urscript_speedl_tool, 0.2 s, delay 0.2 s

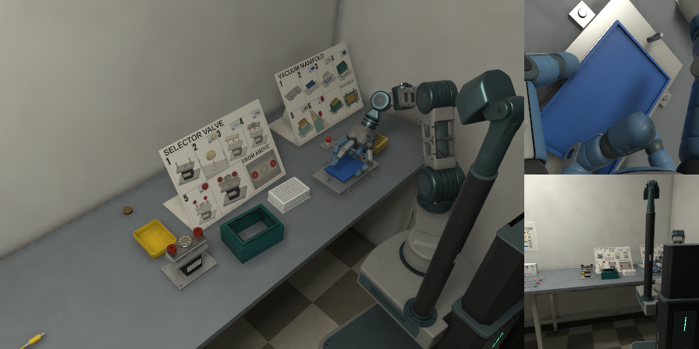R 319 1091 1260, -43 81 -40, -69 0 73, 89, tips 0 -54 157, 100 0 155, 0 54 158, 24 0 98. Base. Camera 1131, 0 67 74, 100 -1 0

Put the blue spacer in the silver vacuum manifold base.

speedl(in_tool([-0.004, 0.002, 0.007, 0.00, 0.06, 0.00]), a=5)
rq_move(138)
set_thumb([0.000, 0.000, 0.000])
set_index([0.000, 0.000, 0.000])
set_middle([0.000, 0.000, 0.000])
set_ring([0.000, 0.000, 0.000])
set_base([0.000, 0.000, 0.00])
